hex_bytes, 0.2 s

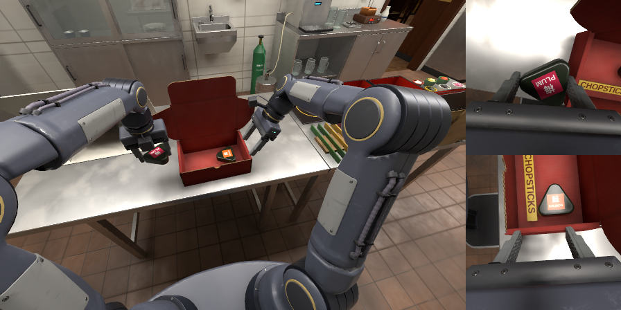R 59 463 468, -50 86 -13, -26 0 97, 70. L -243 432 392, -5 99 13, 94 0 35, 72. Base. Camera 548, 0 74 67, 100 0 0

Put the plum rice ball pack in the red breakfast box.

8008008008008008005D2822A317D78067F68595AA800800800
